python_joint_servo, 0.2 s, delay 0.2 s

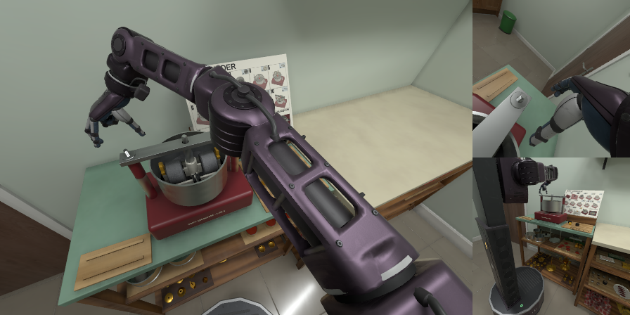R joints 102 -16 -87 32 127 -77 -58, 510 222 1111, 1 3 -100, -26 97 2, 81, tips 14 -10 104, 20 89 104, 5 84 106, -8 33 55, -18 33 50. Torso joints 672. Base. Head -8 46. Camera 131 -11 1394, 69 -10 -72, -14 -99 0
arm.servo_j([1.772, -0.286, -1.518, 0.553, 2.221, -1.343, -1.007])
arm.gripper.move(0.081)
arm.move_thumb(0.014, -0.010, 0.104)
arm.move_index(0.020, 0.089, 0.104)
arm.move_middle(0.005, 0.084, 0.106)
arm.move_ring(-0.008, 0.033, 0.055)
arm.move_little(-0.018, 0.033, 0.050)
torso.move(0.672)
base.move(0.000, 0.000, 0.000)
head.move(-0.138, 0.803)

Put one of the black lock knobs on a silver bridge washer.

arm.servo_j([1.783, -0.269, -1.516, 0.568, 2.217, -1.342, -0.997])
arm.gripper.move(0.070)
arm.move_thumb(0.013, 0.003, 0.105)
arm.move_index(0.020, 0.077, 0.105)
arm.move_middle(0.005, 0.077, 0.105)
arm.move_little(-0.017, 0.033, 0.050)
